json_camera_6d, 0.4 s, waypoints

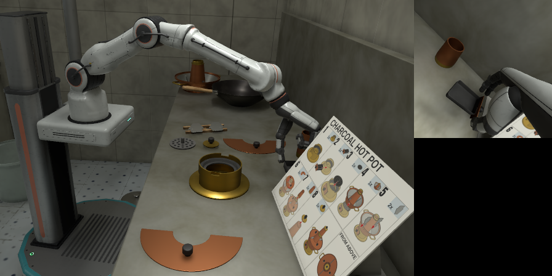R 297 66 1120, -5 98 21, 100 5 1, 76, tips 21 17 177, 34 115 179, 9 116 178, -14 57 94, -30 55 84. Base. Camera 593, 4 -91 -41
{"arm": {"position": [0.297, 0.066, 1.120], "rotation": [-0.002, -0.211, 0.977, 0.999, 0.052, 0.014], "gripper": 0.076, "thumb": [0.021, 0.017, 0.177], "index": [0.034, 0.115, 0.179], "middle": [0.009, 0.116, 0.178], "ring": [-0.014, 0.057, 0.094], "little": [-0.030, 0.055, 0.084]}, "base": [0.000, 0.000, 0.000]}

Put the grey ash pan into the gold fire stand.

{"arm": {"position": [0.315, 0.082, 1.121], "rotation": [0.008, -0.206, 0.979, 0.999, 0.043, 0.000], "gripper": 0.076, "thumb": [0.021, 0.018, 0.177], "index": [0.034, 0.114, 0.179], "middle": [0.009, 0.115, 0.178], "ring": [-0.014, 0.057, 0.094], "little": [-0.029, 0.055, 0.084]}, "base": [0.000, 0.000, 0.000]}
